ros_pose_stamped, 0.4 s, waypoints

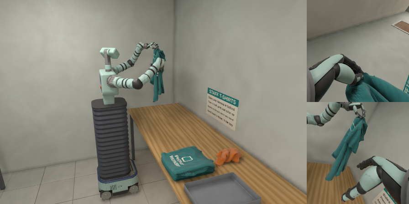R 452 -258 607, -4 44 -90, 65 69 31, 78, tips 13 -6 104, 17 83 106, 4 86 106. L 533 50 823, 64 -51 -58, -45 36 -82, 0, tips 13 -38 102, 18 -43 104, 3 -48 104. Base. Camera -184 -2130 960, 28 91 -31, 95 -30 -1
right_pose: {position: {x: 0.4519, y: -0.2585, z: 0.6073}, orientation: {x: -0.334, y: -0.915, z: -0.204, w: 0.097}}
right_gripper: {position: 0.0781}
right_thumb: {thumb_x: 0.0129, thumb_y: -0.0063, thumb_z: 0.1043}
right_index: {index_x: 0.0175, index_y: 0.0826, index_z: 0.1063}
right_middle: {middle_x: 0.0036, middle_y: 0.0862, middle_z: 0.1055}
left_pose: {position: {x: 0.5327, y: 0.0496, z: 0.8227}, orientation: {x: -0.386, y: 0.799, z: -0.415, w: 0.200}}
left_gripper: {position: 0.0000}
left_thumb: {thumb_x: 0.0133, thumb_y: -0.0379, thumb_z: 0.1021}
left_index: {index_x: 0.0178, index_y: -0.0434, index_z: 0.1038}
left_middle: {middle_x: 0.0034, middle_y: -0.0476, middle_z: 0.1044}
base: {forward: 0.0000, left: 0.0000, turn_left: 0.000}

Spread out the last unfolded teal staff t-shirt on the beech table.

right_pose: {position: {x: 0.4538, y: -0.2366, z: 0.6386}, orientation: {x: -0.360, y: -0.886, z: -0.218, w: 0.196}}
right_gripper: {position: 0.0689}
right_thumb: {thumb_x: 0.0130, thumb_y: 0.0044, thumb_z: 0.1060}
right_index: {index_x: 0.0176, index_y: 0.0813, index_z: 0.1068}
right_middle: {middle_x: 0.0036, middle_y: 0.0842, middle_z: 0.1055}
left_pose: {position: {x: 0.5216, y: 0.0483, z: 0.8220}, orientation: {x: -0.316, y: 0.830, z: -0.430, w: 0.163}}
left_thumb: {thumb_x: 0.0156, thumb_y: -0.0516, thumb_z: 0.0958}
left_index: {index_x: 0.0170, index_y: -0.0346, index_z: 0.0999}
left_middle: {middle_x: 0.0034, middle_y: -0.0424, middle_z: 0.1015}
base: {forward: 0.0000, left: 0.0002, turn_left: 0.000}
